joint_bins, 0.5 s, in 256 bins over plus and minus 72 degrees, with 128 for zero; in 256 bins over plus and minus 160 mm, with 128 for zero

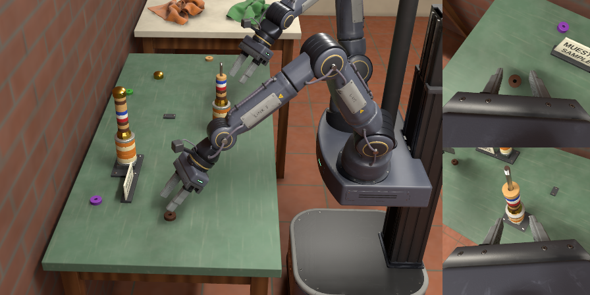R joints -11 7 23 114 -34 32 20, 447 -29 947, 56 35 -75, 53 -85 0, 51. L joints -2 31 -27 89 -17 15 14, 617 432 821, 61 25 -75, 38 -92 0, 51. Torso joints 343. Base. Camera 429 1582 1760, 4 -83 -56, -100 -4 0

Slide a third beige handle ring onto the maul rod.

153 120 125 161 168 95 64 117 128 128 128 128 128 128 128 118 128 128 128 128
